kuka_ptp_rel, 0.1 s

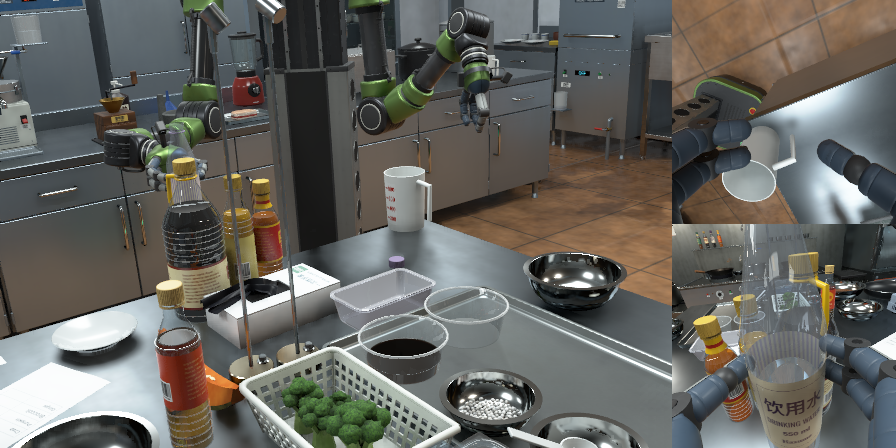R joints 8 10 87 83 -90 14, 648 -90 232, 75 63 -17, 64 -77 0, 52, tips 0 -33 144, 12 37 146, -12 36 146. L joints 60 -3 139 25 -106 150, 280 482 244, -6 -2 -100, 96 28 -6, 48, tips 0 33 129, 12 -32 131, -12 -32 130. Torso joints 685. Camera 1930 501 584, -92 -20 -32, -19 98 -6

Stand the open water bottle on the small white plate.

R: PTP_REL {A1 0.61, A2 1.87, A3 -1.68, A4 -0.35, A5 2.02, A6 0.40}
R: GRIP(37.7)
